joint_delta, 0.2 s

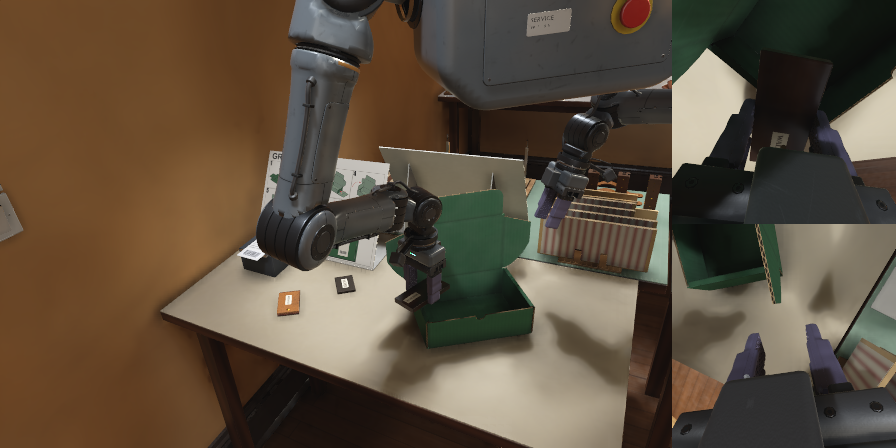R joints 1 40 -26 103 -75 -34 18, 307 -203 976, -3 34 -94, 100 0 -3, 43. L joints -16 23 -37 103 -31 -75 14, 212 120 897, 0 0 -100, -84 -54 0, 55. Torso joints 692. Base. Camera -652 327 1565, 88 -4 -48, -10 -99 -11

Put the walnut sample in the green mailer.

L544484447476485488466490 B500500500
